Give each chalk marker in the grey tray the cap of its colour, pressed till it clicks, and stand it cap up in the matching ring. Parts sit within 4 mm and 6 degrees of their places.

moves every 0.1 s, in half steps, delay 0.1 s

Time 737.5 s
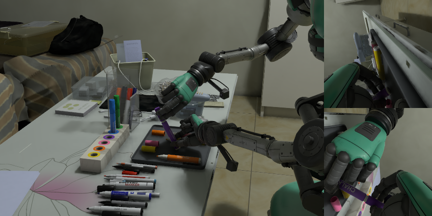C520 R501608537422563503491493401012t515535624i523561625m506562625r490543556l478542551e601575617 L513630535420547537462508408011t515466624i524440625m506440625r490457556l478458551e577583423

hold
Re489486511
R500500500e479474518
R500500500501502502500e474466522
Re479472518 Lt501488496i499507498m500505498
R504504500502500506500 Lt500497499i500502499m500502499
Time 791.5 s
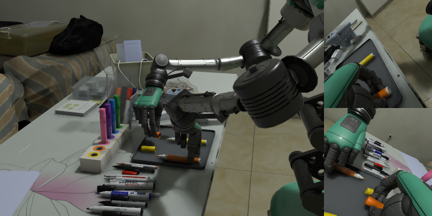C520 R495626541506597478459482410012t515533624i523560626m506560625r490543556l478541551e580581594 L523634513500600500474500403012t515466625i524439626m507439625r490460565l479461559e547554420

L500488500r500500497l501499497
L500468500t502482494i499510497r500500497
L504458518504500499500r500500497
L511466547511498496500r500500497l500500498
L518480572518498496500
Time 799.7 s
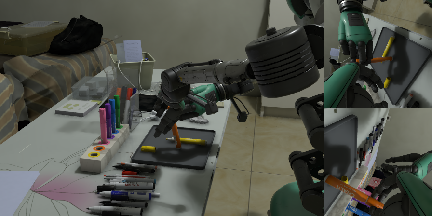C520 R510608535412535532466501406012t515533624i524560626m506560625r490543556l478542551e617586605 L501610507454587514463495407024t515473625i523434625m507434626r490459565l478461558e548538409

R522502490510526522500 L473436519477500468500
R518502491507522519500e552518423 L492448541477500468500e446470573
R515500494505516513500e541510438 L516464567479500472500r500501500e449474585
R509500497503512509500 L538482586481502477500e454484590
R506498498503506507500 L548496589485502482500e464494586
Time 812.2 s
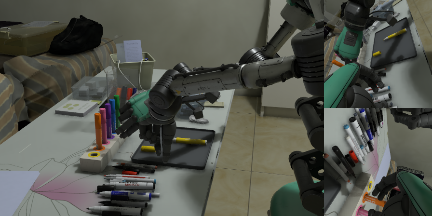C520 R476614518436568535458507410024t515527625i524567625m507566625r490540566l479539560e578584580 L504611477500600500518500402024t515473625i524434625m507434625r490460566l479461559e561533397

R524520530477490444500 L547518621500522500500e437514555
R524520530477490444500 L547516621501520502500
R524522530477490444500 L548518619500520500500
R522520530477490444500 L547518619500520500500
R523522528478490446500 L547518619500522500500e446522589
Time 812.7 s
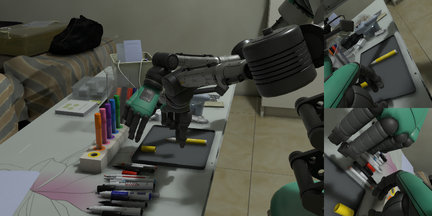C520 R484620524473595514470506405024t515527625i524567625m507566625r490540566l479539560e572578586 L517616508500600500499500400024t515473625i524434625m507434625r490460566l479461559e546539412

R522520524480492452500 L549518620501522502500e450520595
R518516519483492461500 L545518615501520502500e459522596
R512510515490494472500 L539524599500516500500e473528589
R507506508494498483500 L530528574500512500500e486526571
R503500503497500493500 L518528542503508501500e495520543
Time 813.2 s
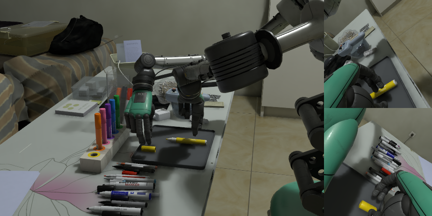C520 R491625530510599498479500402024t515527625i524567625m507566625r490540566l479539560e566574583 L528621537500600499481499402024t515473625i524434625m507434625r490460566l479461559e534545436

L508524516e501516519
L501514504
hold
L500500500
hold
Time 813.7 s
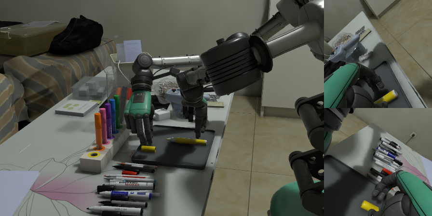C520 R491625530514599496479499402024t515527625i524567625m507566625r490540566l479539560e565573582 L531626543500600500477500403024t515473625i524434625m507434625r490460566l479461559e534548442

hold
R500514500500496500500t500502500i500499500m500499500 L501512497t500498500i500501500m500502500
R500528500500494500500t500503499 L502526499t500496499m500502499
R500530500500494500500t500509498i499496499m499496499r500501498l500500499 L502530499t501490497i499504499m500504498r500499498l500500499
R500524500t500502500i500499500m500499500r500501500l501500500 L502524499t500499500i500501500m500501500r500499500l500501500
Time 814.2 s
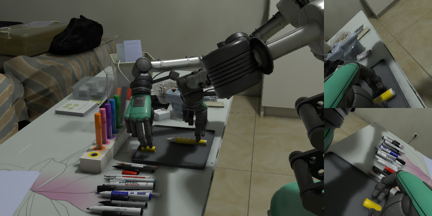C520 R491629530514599497482500402021t515529624i524566625m507565625r490540566l479539560e564573581 L531630543500600500477500403021t515471624i524435625m507436625r490460566l479461559e534550442

R500518500t500506499i499497499m500497499r500500499l500500499 L500518500
R500514500t500496501i500500501m500501501r500500501l500500501 L502514499r500500501l500500501
R500508500 L500508500
hold
hold
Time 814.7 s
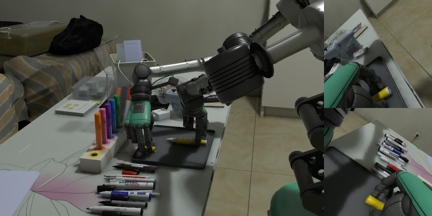C520 R491633530514599497483500402018t515530624i523564626m506564625r490540566l478539560e564572579 L531634543500600501477500403020t515471625i524436625m507436625r490459566l479461560e535552443

Rm500501500
hold
hold
hold
hold
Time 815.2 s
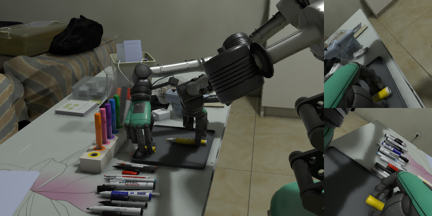C520 R491633530514599497483499402020t515529624i523564626m506564625r490541566l478539560e564573579 L531634543500600501477500403020t515471625i524436625m507436625r490459566l479461560e535552443

hold
hold
hold
hold
hold
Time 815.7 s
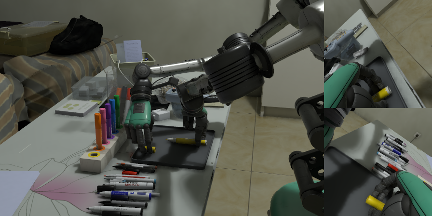C520 R491633530514599497483499402020t515529624i523564626m506564625r490541566l478539560e564573579 L531634543500600501477500403020t515471625i524436625m507436625r490459566l479461560e535552443

hold
hold
hold
hold
hold
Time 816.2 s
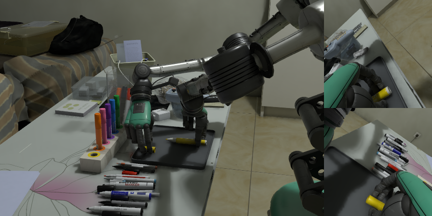C520 R491633530514599497483500402020t515529624i523564626m506564625r490541566l478539560e564573579 L531634543500600501477500403020t515471625i524436625m507436625r490459566l479461560e535552443

hold
Rt500505500i500494499m500496500 Lt500494500i500504500m500505500
Ri500494500m500495500 Lt500493500
Rt500505500i500494500 Li500505500m500505500
Rt500502500i500499500m500499500 Lt500499499m500500499
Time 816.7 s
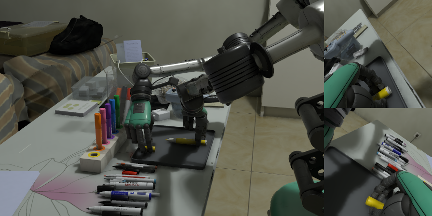C520 R491633530514599497483499402014t515531625i524560626m506561625r490541566l478539560e564573579 L531634543500600501477500403014t515468625i524438625m507439626r490459566l479461560e535552443

Rt501509497i499497498m500497498r500500499l501500499 Lt500492497i499503499m499504498r500500499l500500499
Rt501515495i499494497m500495497r500500497l501500497 Lt501485495i499505498m499507497r500500497l500500497
Rt502518494i499492497m500493497 Lt502480493i498507497m499509496l501500497
Ri499491497r500500497 Lt502481494r500500497
R500492500m499492497r500500497l501500497 L500494500t502482494i499508497m500509496r500500497l501499497
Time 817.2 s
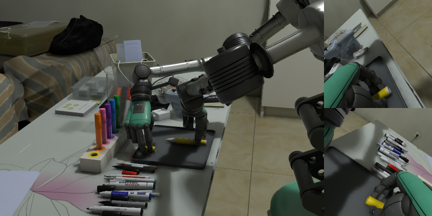C520 R491633530514599497483500402012t515533624i524560625m507561625r490540563l479539557e564573579 L531634543500600501477500403011t515466624i524439625m506439625r490459564l479461557e535552443

R500476500t501516495 L500482500
R501464504498502501500r500500497 L499470498r500500497
R506462515494508502500r500500497l500500498 L498462490502500499500r500500497l500500498
R510472526490516502500 L497464480507502497500
R513486536486522503500r500501497l500500498 L492478467516502496500r500499497l500500498e513496450
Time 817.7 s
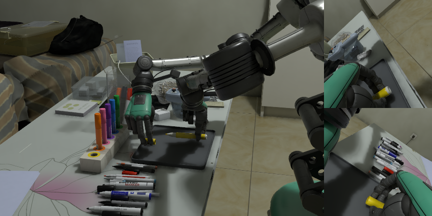C520 R492627532513599494479497402012t515533624i524560625m506561625r490540559l479539554e566573582 L530628542500600502477502403011t515466624i524439625m507439625r490459560l479460554e535550441

R515496539482524504500 L488494457519502495500
R515502539484522504500 L489502459518500496500
R511502530488518502500r499501499l500501499 L490502467514500497500r499499498l500499499
R507500519493512503500 L494502479508502499500
R504500511494508502500 L498502488506502498500
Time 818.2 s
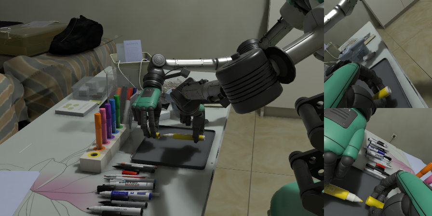C520 R494626540507598480462484409012t515533624i524560625m506561625r490541557l479540552e577580592 L528626533503599516477516404011t515466624i524439625m507439625r490458557l479459552e540552429

Rr500501499l500501499 L500500496
hold
hold
hold
R506500498500502500500
R513502495499506498500
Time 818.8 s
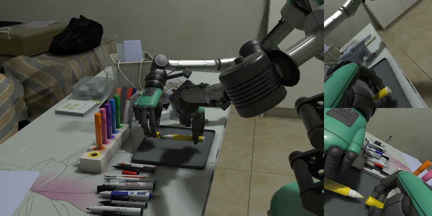C520 R495626541506597478459482410012t515533624i524560625m506561625r490542556l478541551e580581593 L528626532504598517476518404011t515466624i524439625m507439625r490458556l478459551e541553427

R521502494501508497500
R525500493
R527500492
R523498493
R514498497
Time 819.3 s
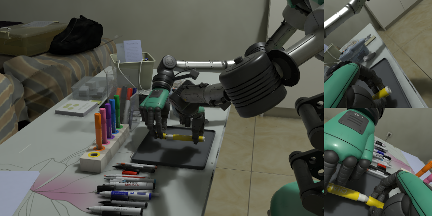C520 R500626539506597478456483412012t515533624i524560625m506561625r490542556l478541551e585583594 L528626532504598517476518404011t515466624i524439625m507439625r490458556l478459551e541553427

hold
hold
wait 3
R501500497
R500500496499498498500
R502500495499492498500
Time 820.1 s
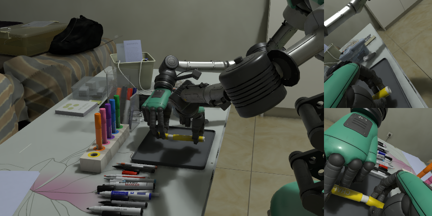C520 R501626539506597478456483412012t515533624i524560625m506561625r490542556l478541551e586584595 L528626532504598517476518404011t515466624i524439625m507440625r490458556l478459551e541553427

R503498497498486501500
R503498497498482501500
R503498497500482500500
R501498497500488500500
R502500499
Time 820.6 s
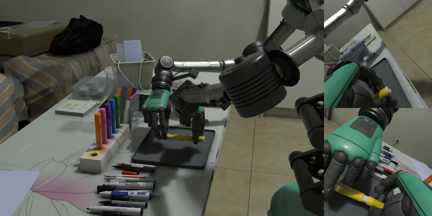C520 R502626538510597479467483407012t515533624i524560625m506561625r490542556l478541551e583582594 L528626532504598517476518404011t515466624i524439625m507440625r490458556l478459551e541553427

hold
hold
hold
R502492499503494507500 L496500500501500508500
R502484499504490516500 L492498501504500516500
R498476501505492526500 L488496502505500524500
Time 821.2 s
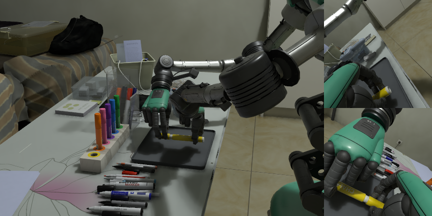C520 R502626538507598480471483406012t515533624i524560625m506561625r490542556l478541551e582582594 L527626532501598518476517405011t515466624i524439625m507439625r490458556l478459551e541553427

R493470503507498531500 L486498503507498531500
R491468503508500533500 L484498504509498535500e498486490
R492470501506500534500 L484498504509500535500e501492491
R494472500506498534500 L484498504507500536500
R496472501507498536500 L486500503507500536500
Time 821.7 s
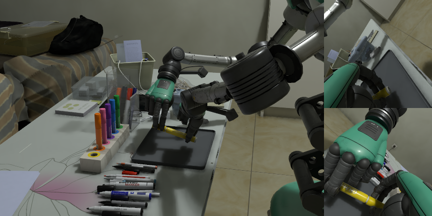C520 R500619538483597485478481404012t515533624i524560625m506561625r490542556l478541551e588583598 L523626534476594524472517405011t515466624i524439625m507439625r490458556l478459551e542550424

R498472501507500536500 L484500504509500535500
R498474501507500536500 L484500502509500535500
R500476500507500536500 L484502502509500535500
R504478499509498535500 L485504501507500536500
R508484499508498533500 L488508502508500538500
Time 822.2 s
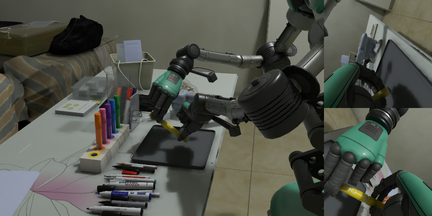C520 R498611539451586492485482403012t515533624i524560625m506561625r490542556l478541551e596584602 L517625535447579531467515407011t515466624i524439625m507439625r490458556l478459551e549560421

R509488497507500536500 L490512502508500538500
R514494497507500536500 L492516501509500535500
R516498496507498536500t502516494i498490496m500493497r500501500l500501500 L494518500509500535500
R518502496507498531500 L496518500508500533500
R518504496506500528500 L497520499507500530500
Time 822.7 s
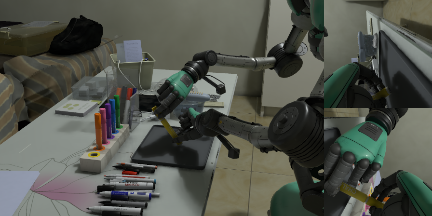C520 R500609539426568496491485402012t515533624i524560625m506561625r490543556l478542551e607586604 L514628536426556537463511408011t515466624i524439625m507439625r490458556l478459551e564574420

R513502495504500522500 L498514501505500524500
R507502497503498514500 L498510501503500514500
L498502501502498506500
R502502499501500502500 L500500500501498502500
hold
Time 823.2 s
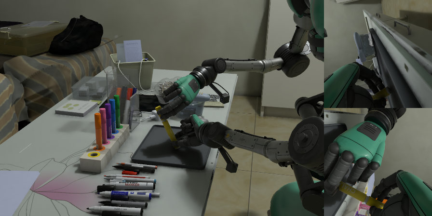C520 R502609538418557498493487401012t515533624i523559625m506561625r490543556l478542551e613586605 L513630536419544538462509408011t515466624i524440625m507439625r490458556l478459551e575582423

L500500500
hold
Re481480530
Re466458558
R499498503e458446565
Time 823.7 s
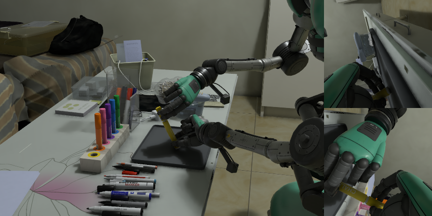C520 R502609538418557498493487401012t515533624i523559625m506561625r490543556l478542551e613584607 L513630536418544538462508408011t515466624i524439625m507439625r490458556l478459551e576582423

Re459448556
R501500502e462450546
Re463454537
Re465456532
Re467458527
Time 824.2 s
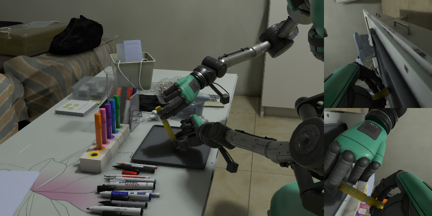C520 R502609538418557498493487401012t515533624i523559625m506561625r490543556l478542551e603572620 L513630536418544538462508408011t515466624i524440625m507439625r490458556l478459551e576582423

Re470460522 Lt504483494r500499500l500499499
R498498501e472464517 Lt503485495i498507498m499508497
R501504502500502504500e490484508 Lt501494498i499503499m500503499l501500500
R506506500501502508500e510508498 L502498499t499500500i500499500m500499500r500501500l500501501
R508506499501500508500 L514492491t500501500r500501500
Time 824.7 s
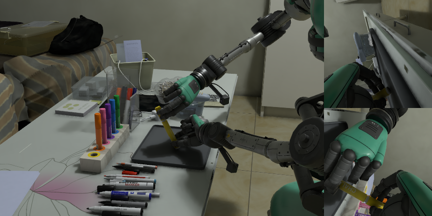C520 R502609538416555498493487401012t515533624i523560625m506561625r490543556l478542551e596564625 L513630536418544538462508408012t514466624i524439625m507439626r490457556l478458551e576582423

L526482479497500499500t500502500i500498500m500498500
R500498500501500502500 L518480451492500490500t500502500i500498500m500498500
L498482422486500480500t500504500i500496500m500496500
R503500497503504503500 L478484406481500473500t500504500i500497500m500497500r500500503l500500502
R509500495507508506500 L469482407481500471500r500501504l501500503
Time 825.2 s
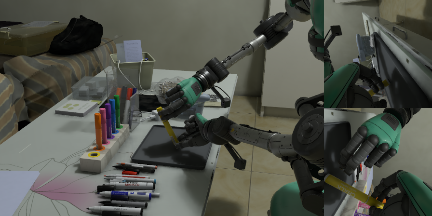C520 R502610538415552499494488401012t516533624i523560625m506560625r490543556l478542551e598566624 L516627524423554534462505407020t514470625i524435625m507435626r490458556l478459552e573574414

R514498491508514510500 L466472425481500471500t501502500r500501507l501501503e422378463
R518496491509518514500 L463462448481498471500l501502504e426384485
R520496490513522517500 L461450470480498469500r500501504e429394505
R522496490513526519500 L458440484477498468500m499500500r500500502l501501503e438406517
R522498490512528521500 L457432493477500468500r500500502e447422524
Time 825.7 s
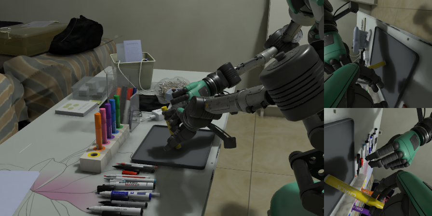C520 R506609537411542516480495402012t515533624i523560625m506560625r490543556l478542551e607576617 L508619509439576522464498407023t515473624i524434625m507434626r490460564l478461557e555545405

R524498489512528521500 L456428497477502468500r500500502l500500502
R524500489512528521500i499491497 L455426500477500468500
R524500489510530522500 L456428502479500465500
R522502490508528522500 L466432513479500465500
R520502490508524521500e552520421 L485442533479500467500
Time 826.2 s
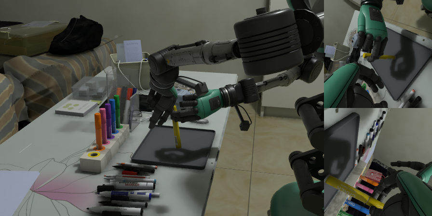C520 R512608535412524542456498410012t515533624i524560625m506560625r490543556l478542551e623589598 L497603507464593505462490408024t515473624i524434625m506434626r490460566l478461559e543531413

R516502492506520517500e541512433 L509458559478500470500
R511500494504514511500e524508457 L533478582481500473500e454480590
R505500496503508507500 L547494591483500478500e461488589
L549500584487500483500e471494581
L540500568491500486500
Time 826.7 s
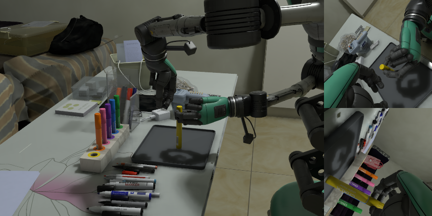C520 R515609534417513554445496417012t515533624i524560625m506560625r490543556l478542551e631593584 L503596524486598488458484411024t515473624i524434625m506434626r490460566l478461559e532526433

L528500547495500491500
L517500528496500495500
hold
hold
L502500499
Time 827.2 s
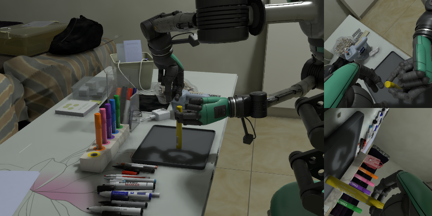C520 R515609534417513554445496416012t515533624i524560625m506560625r490543556l478542551e631593584 L509596533492598484457482411024t515473624i524434625m506434626r490460566l478461559e529526444

hold
L504502499
L509508497
R501500502 L515512494
R501502502 L509514497
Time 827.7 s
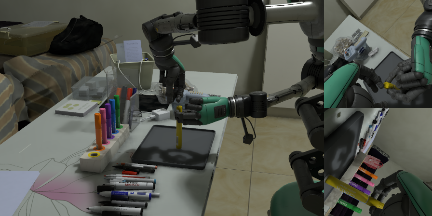C520 R515608534417513554445496416012t515533624i524560625m506560625r490543556l478542551e631593584 L510597532492598484457482411024t515473624i524434625m506434626r490460566l478461559e529526444

L504512499
R500502500 L500514500
R498502501 L500516500
L500518500
R498502501 L500520500i500498501
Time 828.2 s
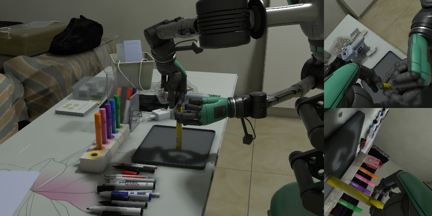C520 R515609534417512554445496416012t515533624i524560625m506561625r490543556l478542551e631592584 L511600532492598485457483411023t515473624i524436624m506434626r490460566l478461559e529528443

R497502503 L499522498i500496502
L499522496i501493503
L498522494i501490504
Rt504515495m499491496 Li502488504
Li502486504
